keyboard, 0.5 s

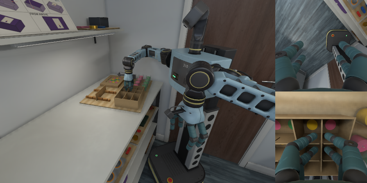R -65 475 922, 0 100 1, 23 -1 97, 14, tips 19 -15 131, 19 15 131, -19 15 131, -19 -15 131. L 166 346 322, 0 100 0, -34 0 94, 76, tips 19 46 131, 19 -46 131, -19 -46 131, -19 46 131. Base. Camera 555, 0 48 88, 100 -1 0

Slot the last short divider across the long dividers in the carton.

R> a49 r27 w6 e22 x1 L> x1
